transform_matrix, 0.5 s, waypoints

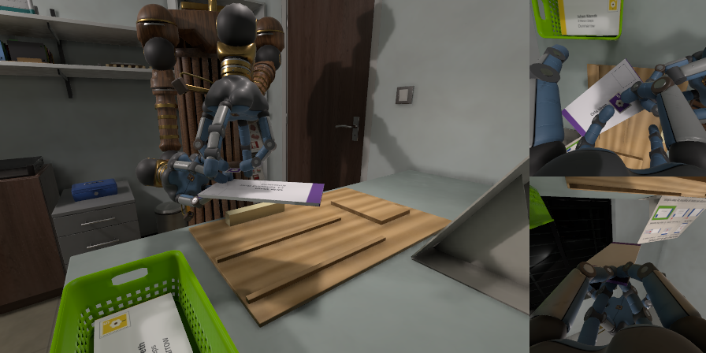R 776 -162 171, 84 55 4, -41 57 72, 6, tips 0 -13 177, 11 -3 176, -1 12 177, -12 2 177. L 830 -152 211, 23 -14 -96, -54 -84 0, 23, tips 0 21 163, 115 0 177, 1 -22 163, -116 0 177. Base. Camera 1309 -275 330, -90 35 -26, 37 93 -2
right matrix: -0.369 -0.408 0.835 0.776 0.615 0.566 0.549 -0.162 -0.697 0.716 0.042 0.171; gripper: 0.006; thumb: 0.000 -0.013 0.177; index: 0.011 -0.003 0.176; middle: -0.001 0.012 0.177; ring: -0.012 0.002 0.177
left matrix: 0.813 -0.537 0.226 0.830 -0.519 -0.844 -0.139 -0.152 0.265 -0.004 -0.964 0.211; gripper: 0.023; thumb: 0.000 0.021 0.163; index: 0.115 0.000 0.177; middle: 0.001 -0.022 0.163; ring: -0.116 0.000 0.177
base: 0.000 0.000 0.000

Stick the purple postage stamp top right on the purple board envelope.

right matrix: -0.374 -0.410 0.832 0.776 0.610 0.568 0.553 -0.160 -0.699 0.714 0.038 0.171; gripper: 0.000; thumb: -0.007 0.018 0.152; index: -0.020 0.020 0.149; middle: 0.008 -0.029 0.140; ring: 0.027 -0.019 0.143
left matrix: 0.765 -0.608 0.213 0.840 -0.587 -0.794 -0.158 -0.192 0.265 -0.004 -0.964 0.190; gripper: 0.008; thumb: 0.000 0.017 0.161; index: 0.116 0.000 0.177; middle: 0.000 -0.016 0.160
